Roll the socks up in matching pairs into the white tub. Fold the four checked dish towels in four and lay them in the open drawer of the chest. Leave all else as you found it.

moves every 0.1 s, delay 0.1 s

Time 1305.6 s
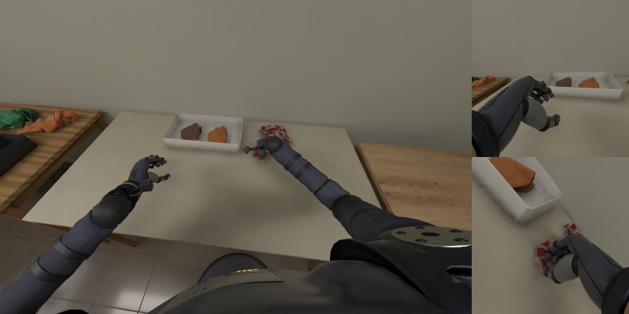C552 R534660375508600503487498599016t514531625i522562625m504562625r487561621l473564610e586616288 L436622328535577553542537417039t515480624i521426625m504426625r488425622l472424610e384606216 E488552

hold
R500501500t501501500i499499500
R500504500
R500507500
R501509499
R501509499
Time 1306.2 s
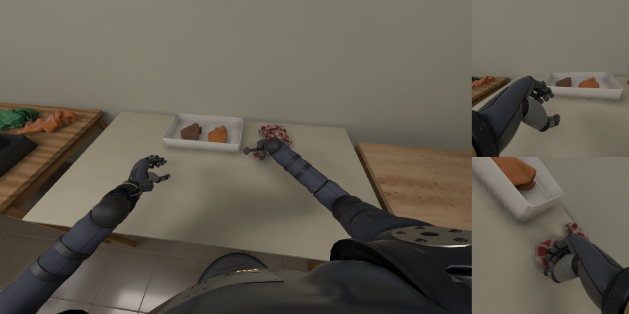C552 R534662375508600503487498599015t515532625i521561625m504562625r487561621l473564610e586616288 L436622328535577553542537417039t515480624i521426625m504426625r488425622l472424610e384606216 E488552

hold
hold
R500500500
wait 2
R500501500
R500502500
R500503500
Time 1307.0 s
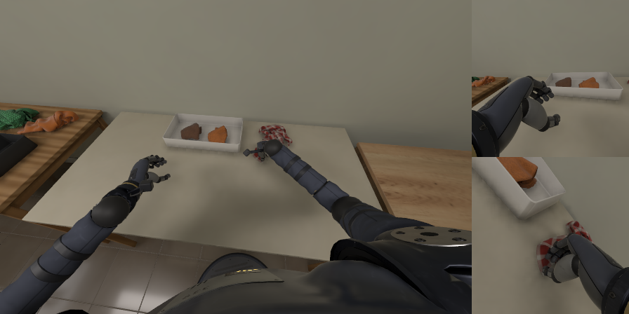C552 R535664375508600503487498599014t515532625i521561625m504562625r487561621l473564610e586617287 L436622328535577553542537417039t515480624i521426625m504426625r488425622l472424610e384606216 E488552

R500503500
hold
R500504499
R500504497
R499503493
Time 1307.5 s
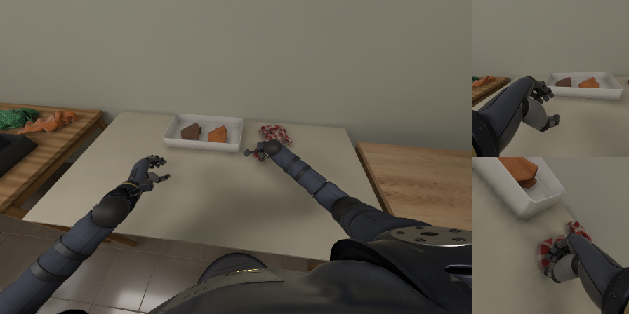C552 R535664375508600504487498599014t514532625i521561625m504562625r487561621l473564610e585617287 L436622329535577553542537417039t515480624i521426625m504426625r488425622l472424610e384606216 E488552

R498503488t501499500
R497503485
R497503483
R498504483t501499500
R498504484
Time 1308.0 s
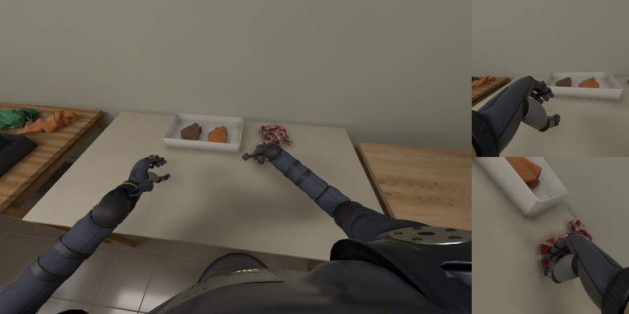C552 R533664369508600504487497599014t515533624i521561625m504562625r487561621l473564610e587619283 L436622329535577553542537417039t515480624i521426625m504426625r488425622l472424610e384606216 E488552

R497504484
R497504483
R497504483
R498504483t501498501i499500501
R497504483
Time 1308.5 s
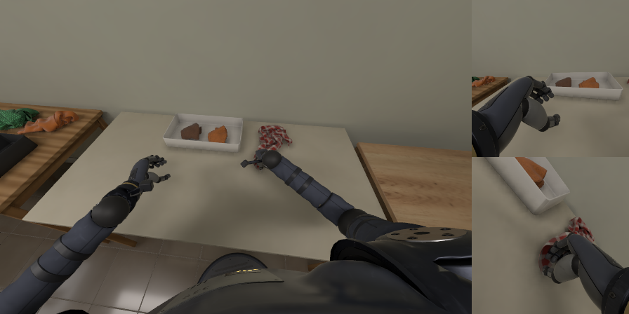C552 R532664361508600504487497599014t515533624i521561625m504562625r487561621l473564610e589620279 L436622329535577553542537417039t515480624i521426625m504426625r488425622l472424610e384606216 E488552

R497504483t500498501
R497504483498500499500
R497504482i501499499
R497504483
R497504483
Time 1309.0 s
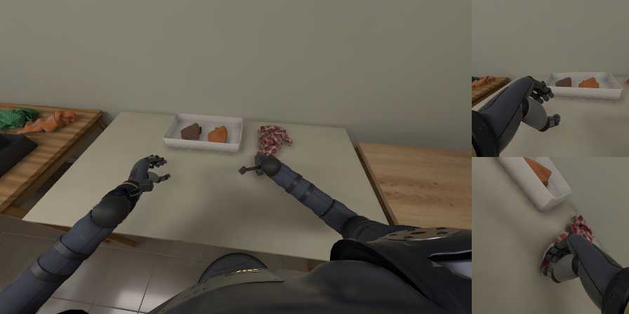C552 R530664353509600503487498599015t516532625i520561626m504562625r487561621l473564610e590622274 L436622329535577553542537417039t515480624i521426625m504426625r488425622l472424610e384606216 E488552

R497503483
R497503482
R497503483
R497503483t500498500
R497503483
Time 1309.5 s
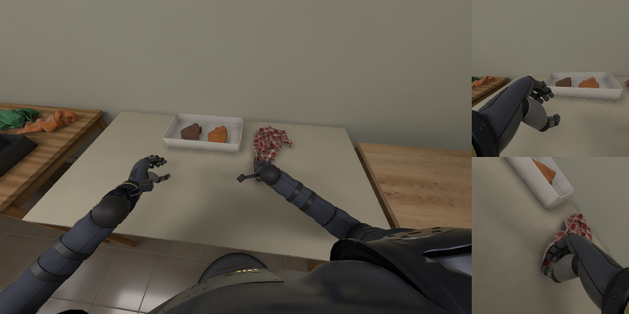C552 R528664345509600503487498599014t515532625i521561625m504562625r487561621l473564610e591623269 L436622329535577553542537417039t515480624i521426625m504426625r488425622l472424610e384606216 E488552

R497503483
R496503483
R496503484t500499500
R497503483
R497503483
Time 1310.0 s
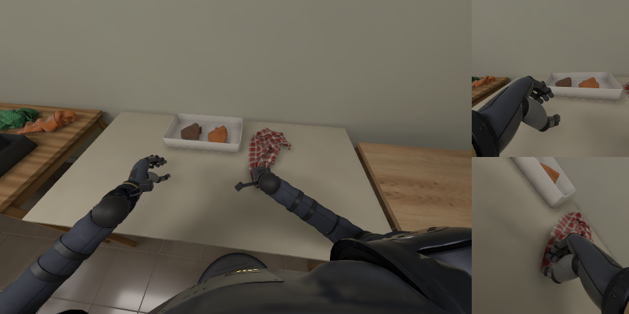C552 R526664336509600503487498599015t515532624i521561625m504562625r487561621l473564610e592624264 L436622329535577553542537417039t515480624i521426625m504426625r488425622l472424610e384606216 E488552

R497504484
R498504486
R499504489i500501500
hold
R500503497
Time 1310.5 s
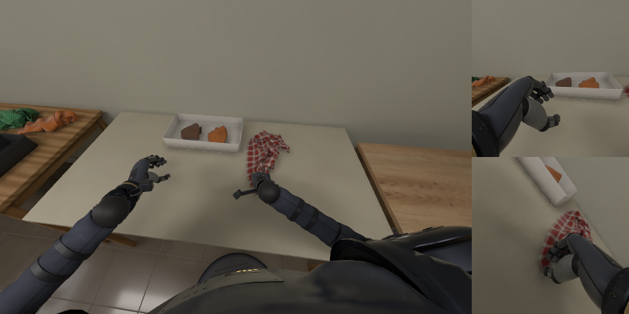C552 R525664330509600503487498599015t515532624i521561625m504562625r487561621l473564610e592625260 L436622329535577553542537417039t515480624i521426625m504426625r488425622l472424610e384606216 E488552

Rt500499500r500498500l500497500
Rt501505499i500498500m500499500r500496500l500495500
R500499500500500500500t501510497i500495499m501498499
R500496500t501513496i500493498m501497499
R500493500i500495498r500499500
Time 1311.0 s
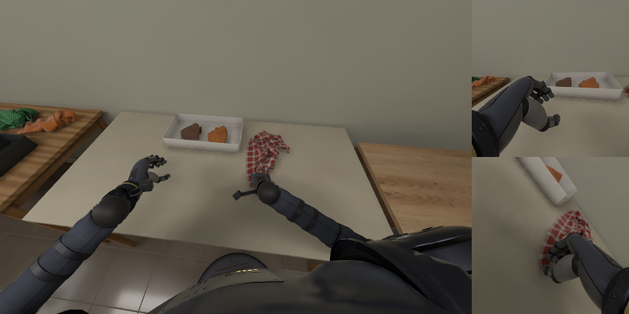C552 R525664329509600503487498599010t516536623i521560625m504561625r487558621l473560610e592625259 L436622329535577553542537417039t515480624i521426625m504426625r488425622l472424610e384606216 E488552

R500487500499497501500t500501500i500500499m499500500r500501500l500501500
R499483500499493503500t499490503i500506502m500504501r500506500l500506500
R497481501500490504500t499480504i500514502m500511501r500510500l500510500
R495483503500488505500t499487503i500508502m500506501r500507500l500507500
R494486504499489505500t500485501i500512500m500511500r500511500l500512500
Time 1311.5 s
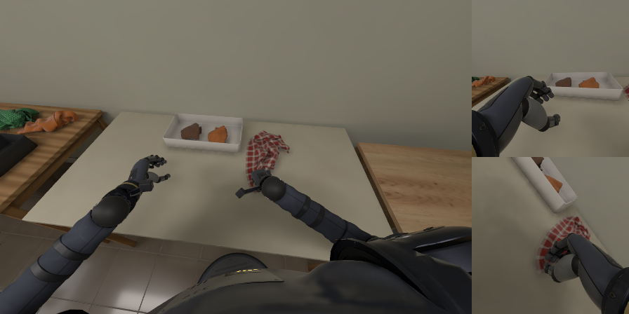C552 R524656329504600503476498597020t515531624i521565625m504566625r487565621l473567610e597622263 L436622329535577553542537417039t515480624i521426625m504426625r488425622l472424610e384606216 E488552

R494488503500491504500t500491500r500509500
R496493502500495502500i500506500
hold
hold
Rt500499500
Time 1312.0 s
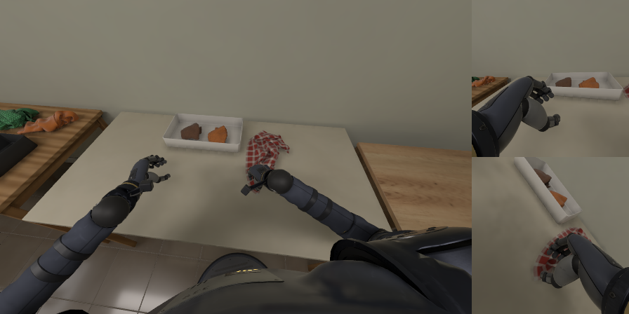C552 R522652330499600503466497594040t515520624i521574625m504574625r487575621l473577610e599620265 L436622328535577553542537417039t515480624i521426625m504426625r488425622l472424610e384606216 E488552

R500500500500499500500
R500501500500496500500
R501502501500493500500t500501500i500499500r500499500l500499500
R501504501500491500500m500499500
R502504501501489500500m500501500
R502504501501487500500t500505499i500497499m500499500r500499500
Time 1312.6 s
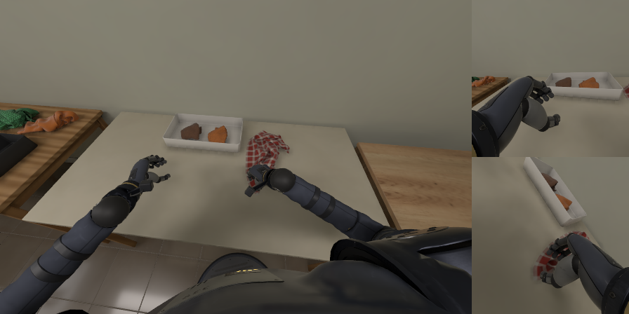C552 R522653331499600503455497589039t515520624i521573625m504574625r487574621l473576610e601618266 L436622328535577553542537417039t515480624i521426625m504426625r488425622l472424610e384606216 E488552

R502504502501486499500t500501500i500499500m500498500r500499500l500499500
R502505502500485499500t501506499i500497499m500499500r500499500
R502505502500484500500t500500501i500499500m500498500r500498500
R502506502500483500500t500505500i500497500m500499500l500498500
R502505503501483500500t500499501i500500501m500498501r500498500
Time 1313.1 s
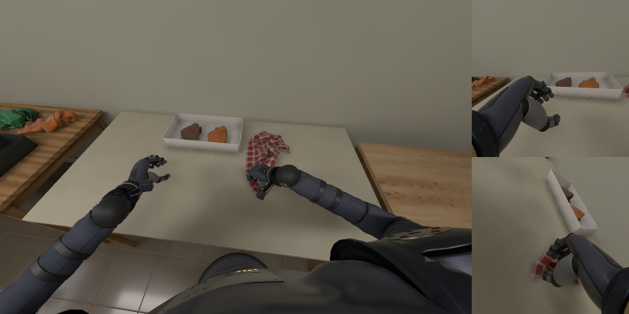C552 R523656332499600504432497573032t515524624i521570625m504572625r487572621l473575610e608611270 L436622328535577553542537417039t515480624i521426625m504426625r488425622l472424610e384606216 E488552

R503505502501485500500t500505499i500498500m500499500
R502504502500486500500t500499500i500501500m500501500l500499500
R501504502500487500500t500498500i500499500m500499500
R502504502500488500500t500498500i500501500m499500500r500499500l499498500
R502504501500490500500t500499500i500499500m500498500
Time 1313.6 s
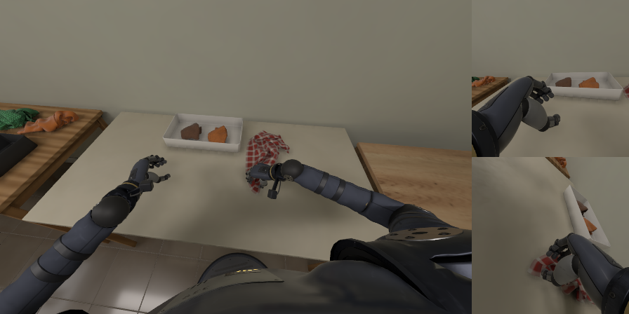C552 R524658333499600504415497552031t515525624i521570625m504571625r487571621l473573610e612604276 L436622328535577553542537417039t515480624i521426625m504426625r488425622l472424610e384606216 E488552

R501503501500492500500
R500501500500495500500
R500500500m500499500
hold
hold
R501504500
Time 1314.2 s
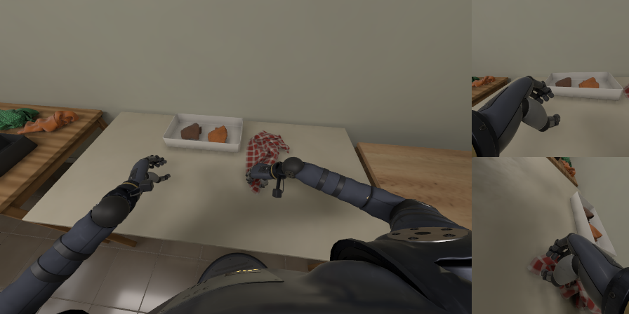C552 R524660333498600504410497543030t515525624i521569625m504569625r487570621l472572610e613602279 L436622328535577553542537417039t515480624i521426625m504426625r488425622l472424610e384606216 E488552

R501508500
R500509500
R500508501501500500500
R501505501
R501502500
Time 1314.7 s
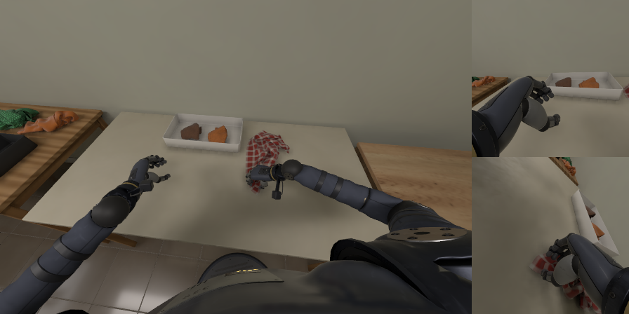C552 R524663334498600505410496543030t515525624i521569625m504569625r487570621l472572610e612603278 L436622328535577553542537417039t515480624i521426625m504426625r488425622l472424610e384606216 E488552

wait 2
R500500500
R500501500
R500503500
R500504500
R500504500
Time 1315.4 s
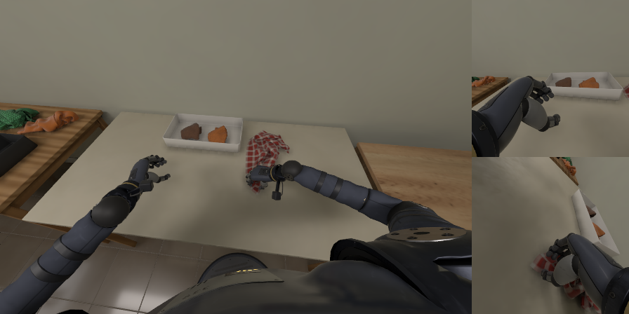C552 R525664334498600505410496543030t515525624i521569625m504569625r487570621l472572610e612603278 L436622328535577553542537417039t515480624i521426625m504426625r488425622l472424610e384606216 E488552

R500505500
hold
R500504500t500500501
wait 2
R501504500t500502500i500499500m500498500r500498500l500498500
R501503500t501508498i500497499r500494500l500494500
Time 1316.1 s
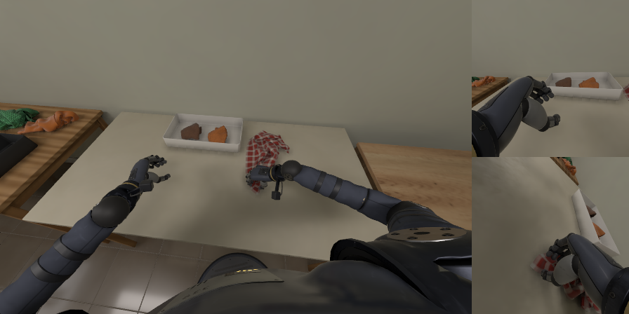C552 R524664334499600505410497543030t515524625i521569625m504569625r487569621l472571610e612603278 L436622329535577553542537417039t515480624i521426625m504426625r488425622l472424610e384606216 E488552

Rt501516496i500492498m500496499
R500503500t502518495i500491498m500496499
Rt501511497i500494499r500498500
R499502499t500502500i500498500r500498500l500498500
R500502500t499496502i500501501r500497500l500497500
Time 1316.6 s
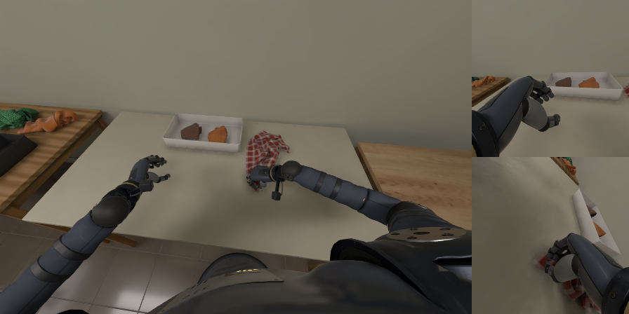C552 R524665334498600505410496543006t516541620i521560623m504564624r487563621l472565610e612604278 L436622328535577553542537417039t515480624i521426625m504426625r488425622l472424610e384606216 E488552

R500503500t499494502i500502501r500497500
Rt499494502m500500501l500498500
Rt499493502i500503501r500498500l500498500
hold
R501504500t499493502i500503501r500501500l500501500
Rt499492502i500504501m500501500r500504500l500504500
Rt499491503i500503502m500500501
Rt499494503i500500501m500498501r500501500l500501500
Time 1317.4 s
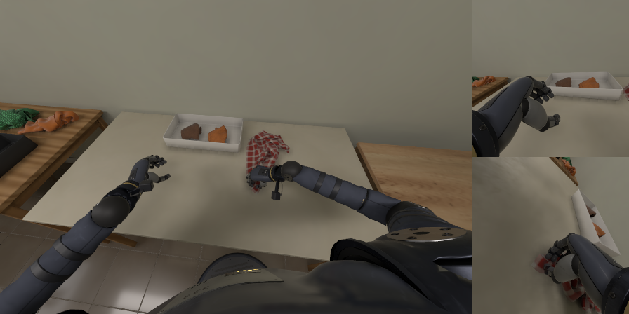C552 R524665334498600505410496543011t515537622i521562624m504564625r487561621l472563610e612604278 L436622329535577553542537417039t515480624i521426625m504426625r488425622l472424610e384606216 E488552

R502504499t500502500i500498499m500498499r500497500l500497500
Rt502516495i500491497m500494498r500495500l500495500
Rt502519493i500489496m500493497r500495500l500495500
R500503500
Rt502517492i500489496m500495498
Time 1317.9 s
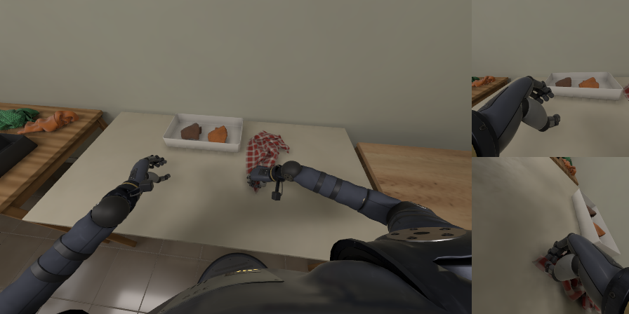C552 R524665334498600505410496543001t515543621i521559624m504559624r487559621l472561610e612604278 L436622329535577553542537417039t515480624i521426625m504426625r488425622l472424610e384606216 E488552

Rt503519491i499488496m500494498r500499500
Rt504523488i499485495m501493498l500499500
R500504500t504525486i499484494m501492497r500499500
Rt504527485i499482493m501491496r500498500l500498500
Rt504528484m500490496
Ri499481493r500498500l500498500
R501504500t505529484i500481492m500489496r500498500
Ri500481492l500498500
R501504499t505530483i499480491m501489495r500498500
Rm501488495
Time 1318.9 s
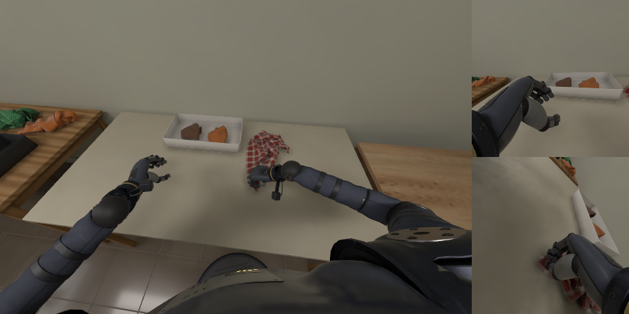C552 R524665334498600506410496543000t516544622i522557625m504559625r487554622l472556610e612604278 L436622329535577553542537417039t515480624i521426625m504426625r488425622l472424610e384606216 E488552

R501504499
hold
Rl500499500
Rt503531482r500499500
R500500500500500500500
R501499499499500500500
R501497499m500487494
R500493500
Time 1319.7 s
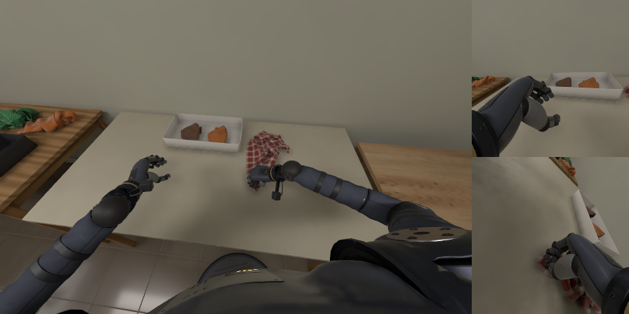C552 R524664334498600505410496543000t517544622i524557625m504559626r487553622l472554610e612603278 L436622328535577553542537417039t515480624i521426625m504426625r488425622l472424610e384606216 E488552

R500489500
R500487500
R500488500
R500489501
R500490500
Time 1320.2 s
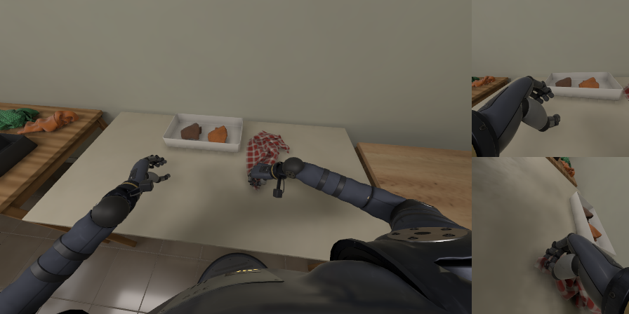C552 R525659334498600505410496543000t517544622i525557625m503558626r487552622l472554610e614601279 L436622328535577553542537417039t515480624i521426625m504426625r488425622l472424610e384606216 E488552

R500492500
R500495500
hold
hold
hold
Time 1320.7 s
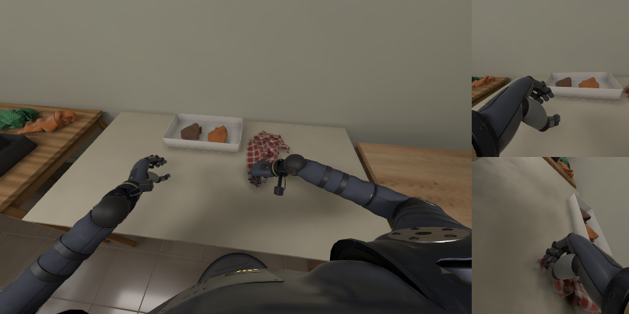C552 R525656334498600505410496543000t517544622i525557625m503558626r487552622l472554610e614600279 L436622328535577553542537417039t515480624i521426625m504426625r488425622l472424610e384606216 E488552

B498500496
B491500483
B481501466
R502499497 L502498498 B472501450
R503498496 B467502440
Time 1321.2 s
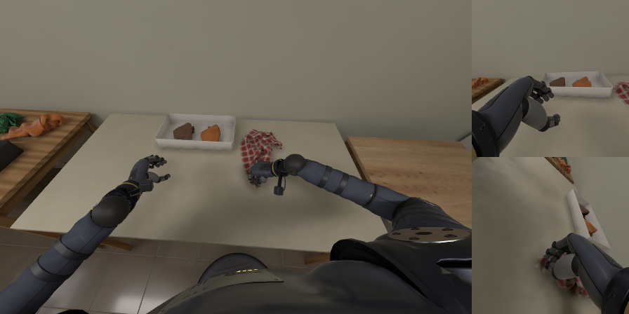C552 R525656333498600504410497543000t517544622i525557625m503558626r487552622l472554610e613600282 L436623328536577552542537417039t515480624i521426625m504426625r488425622l472424610e384606214 E488552

L502498498 B465502435
B466502438
L499501501 B470502447
R499500501500501499500 B477501459
R499500501 B486500476
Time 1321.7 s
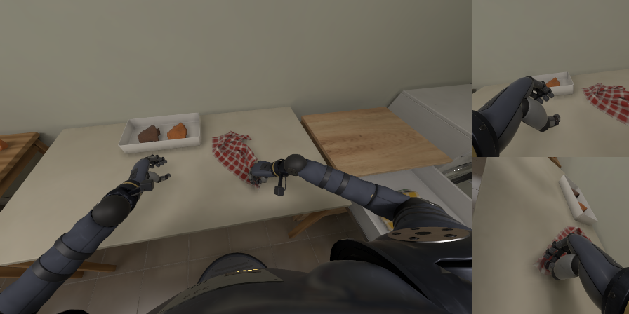C552 R525655334498600505410496543000t517544622i525557625m503558626r487552622l472554610e613600282 L436622329535577553542537417039t515480624i521426625m504426625r488425622l472424610e384606216 E488552

R498501501 L498501501
L497502501
R498501502
R499500500500499500500
L501499499
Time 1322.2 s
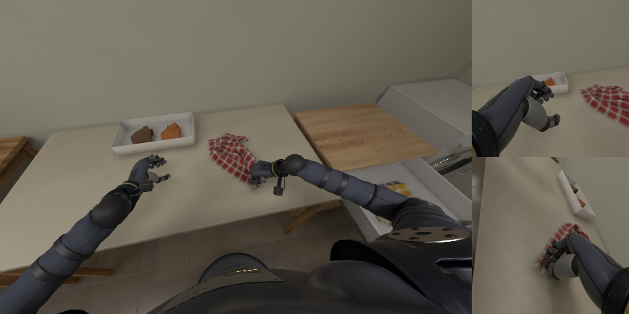C552 R524656333499600505410497544000t517544622i525557625m503558626r487552622l472554610e614600279 L436623328535577553542537417039t515480624i521426625m504426625r488425622l472424610e384606215 E488552

hold
hold
R500500501
hold
hold
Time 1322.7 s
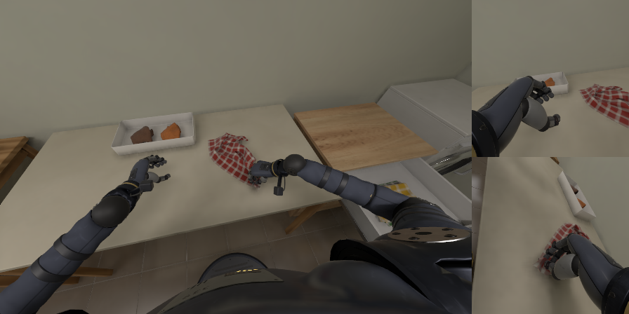C552 R525656333498600505410496543000t517544622i525557625m503558626r487552622l472554610e614600279 L436623328535577553542537417039t515480624i521426625m504426625r488425622l472424610e384606216 E488552

R498490502500500501500 L500498500500499499500
R496481504501500503500 L499497502501499497500
R495477506501500504500 L499496503501499496500
R495477506501500504500 L499496502501499497500
R495476506501500503500 L499495502501498497500
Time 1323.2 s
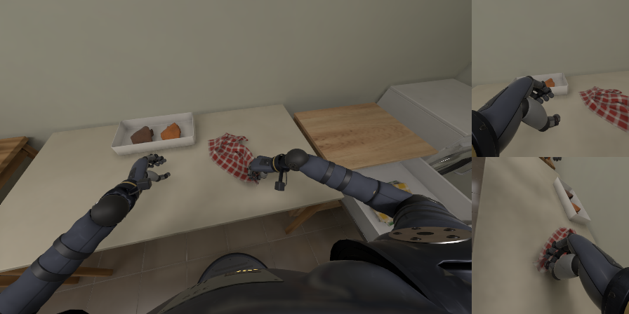C552 R523648336494600506410492543000t517544622i525557625m503559626r487552622l472554610e614599280 L435621329538575554544536418039t515480624i521426625m504426625r488425622l472424610e384606216 E488552

R495475506501500504500 L499495503501498496500
R494474507501500504500 L499495503501498496500
R494473507501500504500 L499495503501498496500
R493471508501499505500 L499495503501498496500
R493469509502499505500 L499495504501498495500
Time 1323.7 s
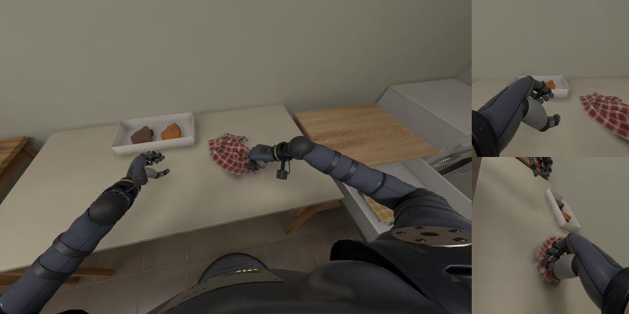C552 R519634339487599508411485543000t517544622i525557625m503559626r487552622l472554610e615596284 L435618331541571557550535420039t515480624i521426625m504426625r488425622l472424610e386608216 E488552

R492468510502500505500 L499494504501498495500
R492466511501500505500 L499493505502498495500
R491464512502500506500 L498493505502498495500
R491464512503501507500 L498493506501498494500
R490463514503501507500 L499492506501498494500
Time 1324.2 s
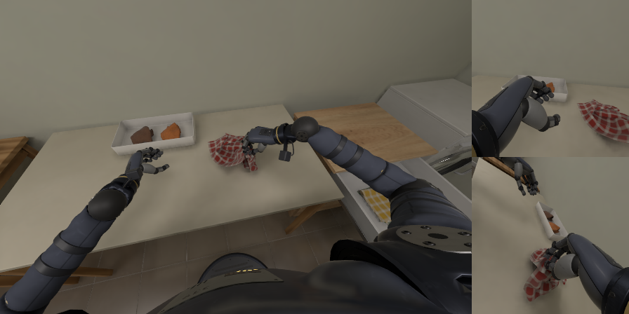C552 R514615345477597511413474542000t517544622i525557625m503559626r487552622l472554610e613593289 L434615334545566560556531423039t515480624i521426625m504426625r488425622l472424610e387610217 E488552

R490462516504501507500 L498492507502497494500
R489461518504502508500 L498492509502497493500
R488460519504502509500 L498491509502497493500
R488459520505502508500 L498491509502497493500
R488459519505501508500 L498491509502497493500
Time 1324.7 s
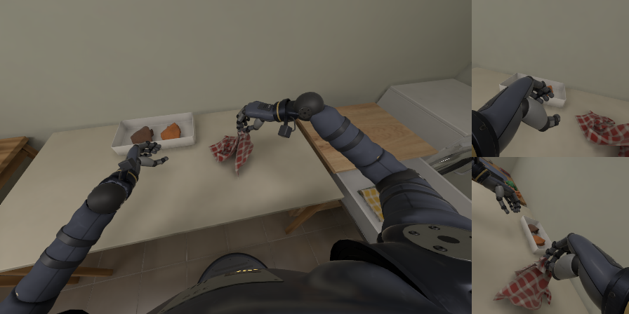C552 R508594355464591519419459542000t517544622i525557625m503559626r487552622l472554610e607592296 L434610338550558565563526427039t515480624i521426625m504426625r488425622l472424610e390613220 E488552

R488460518504501508500 L498491508502497493500
R488459518504502509500 L498491507502497493500
R488459517505502509500i495480491 L498492506502497493500e504503506
R488460515505502508500r500499500 L499491504502497493500t500501500r500499500l501499500e504503505
R488460512504502507500 L499491502501497494500e506505503
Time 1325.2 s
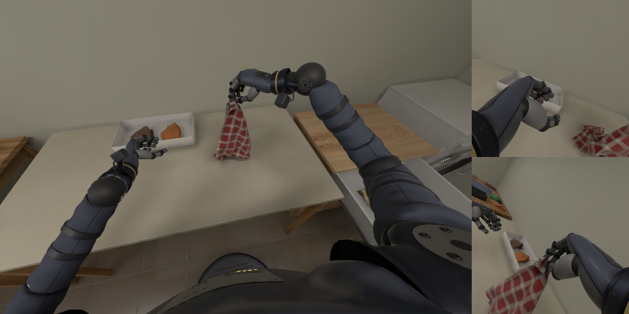C552 R501571365451583527428444540000t516545622i525557625m503559626r487552622l472554610e599589306 L433605343553548569570520432039t515480624i521426625m504426625r488425622l472424610e393615223 E488552

R488460510504502507500l500499500 L499491501501497494500t500502500i500499500m500499500r500499500l500498500e508506502
R488462508505502507500 L499492499502497494500e507505499
R488463507505502507500 L499493498502498493500i500498500m500498500r500498500l500498500
R489464507504502507500 L498493497502498494500
R489465506504502506500 L498493497502497494500t501502500i500498500m500498500
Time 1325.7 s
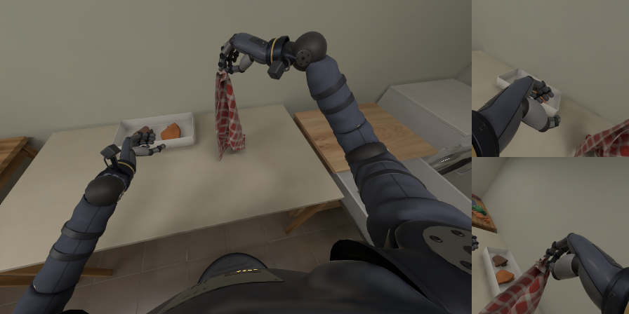C552 R494550370442573535437432537000t516545622i524557625m503559626r487551622l472553610e590584314 L432600343555540573576513436043t514482624i521424625m504424625r488424622l472421610e396618223 E488552

R489467505504502505500i495479491 L498494497502497494500
R490469504503502505500 L497494496501498495500r500499500l500499500
R490471503503501505500t504531482 L497494495501498495500i500499500m500499500
R490472503503501505500i492486493m502486494r500499500 L497495495501498495500t500501500i500499500m500499500r500498500l500498500
R491474503503502505500t506527484i492488494l500499500 L498495495501498496500
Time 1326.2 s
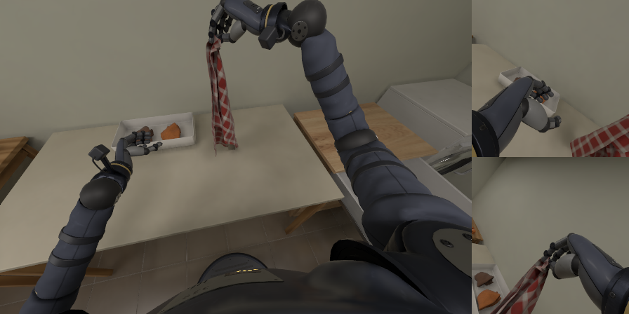C552 R488533373436566541445424535000t514549620i527550623m503559626r487551622l472553610e581578320 L431596341555532577580507440046t515484624i521423625m504422625r488422622l473420610e399620221 E488552

R492475502503502504500i494486493 L498495495501498496500t500502500i500499500m500499500
R492476502503501504500i499483492 L497495495501498496500
R492477501503501504500t511526485m501483492 L498496495501499496500i500499500m500499500r500499500l500499500
R492478501502502504500 L498496495501499496500i500499500
R492479500502501504500 L498496495501499496500
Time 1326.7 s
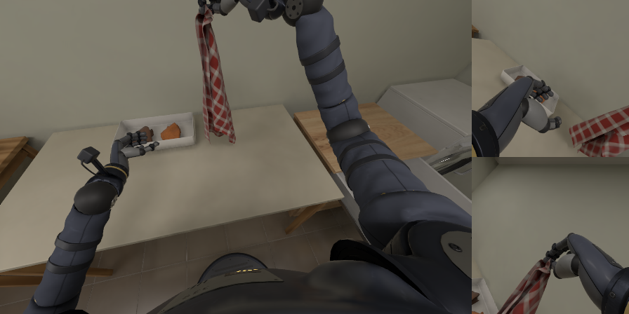C552 R483520375433558545452419533000t509551619i523550623m504562628r487550622l473552610e575573324 L429594338555527579582502442049t515485624i521422625m504421625r487421622l473419610e402621219 E488552

R496487500502501502500 L499497497501499498500
hold
hold
L500500500
E500498
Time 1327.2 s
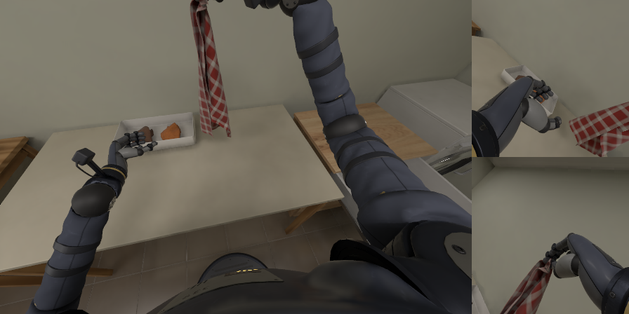C552 R481515375432556547454417532000t509551619i523549623m503562628r487550622l473552610e571570325 L429593337555524580582500443050t515485624i521421625m504421625r487420622l473418610e403622218 E488552

E507483
E520455
R500500500 E534425
E541408
E539413
